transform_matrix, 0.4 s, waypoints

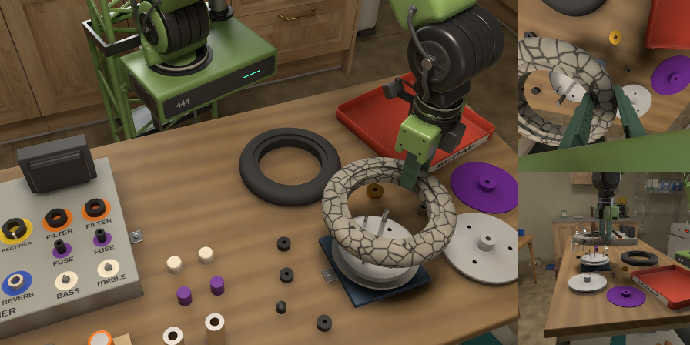R 786 32 145, 0 0 -100, -24 97 0, 35. Base. Camera 1106 -507 769, -55 40 -73, 58 81 0
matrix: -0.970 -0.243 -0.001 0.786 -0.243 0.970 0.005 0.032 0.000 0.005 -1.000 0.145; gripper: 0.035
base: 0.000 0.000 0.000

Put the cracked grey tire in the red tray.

matrix: -0.998 0.063 0.001 0.762 0.063 0.998 -0.003 0.068 -0.002 -0.003 -1.000 0.187; gripper: 0.000
